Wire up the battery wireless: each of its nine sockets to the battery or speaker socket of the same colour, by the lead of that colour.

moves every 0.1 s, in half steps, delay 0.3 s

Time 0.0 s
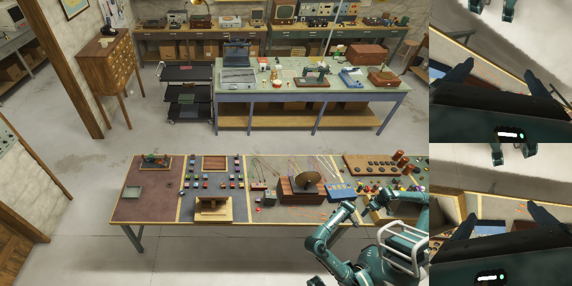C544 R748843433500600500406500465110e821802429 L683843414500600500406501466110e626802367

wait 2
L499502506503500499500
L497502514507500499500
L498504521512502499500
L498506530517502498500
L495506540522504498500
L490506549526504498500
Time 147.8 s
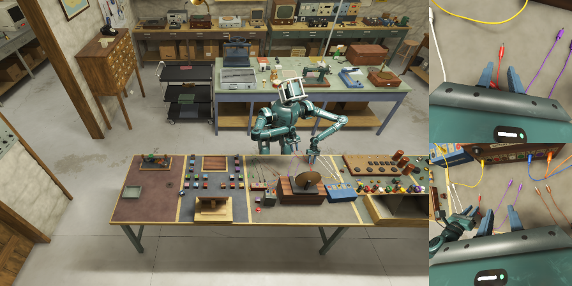C544 R670860590527590465405519476031e582817597 L721909593494582443401500510031e786830652

L496536455500498500500
L495540453e473518466
L495536461
L498528474
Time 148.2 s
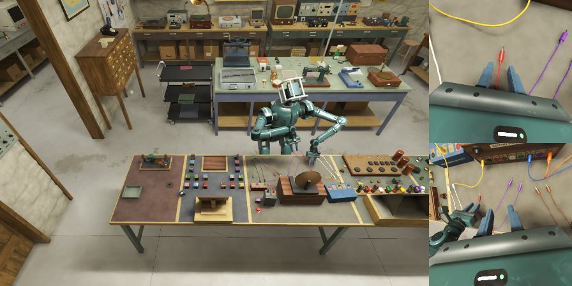C544 R670860590527590465405519476031e582817597 L721913588494582443400500510031e784832650

L499518488
L499510497
L500510500
L500510500500500500468
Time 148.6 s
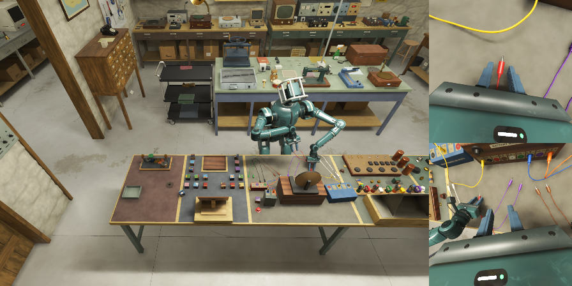C544 R670860590527590465405519476031e582817597 L720920581495582443400500509032e779836644

hold
hold
hold
hold
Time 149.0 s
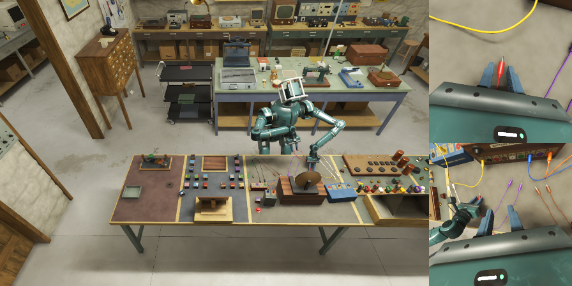C544 R670860590527590465405519476031e582817597 L720920581495581442400500509024e779836644

hold
R501500498
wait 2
L502486501
L503458504
L498416504493500501500e517452515
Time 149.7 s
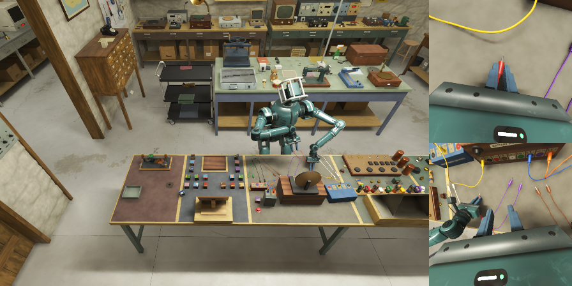C544 R670860590527590465405519476031e582817597 L720920581495581442400500509011e779836644

L497386505486500502500e522442527
L496374503480500503500e523446534
L495372497477502501500e524450537
L494370499477502501500e517452536
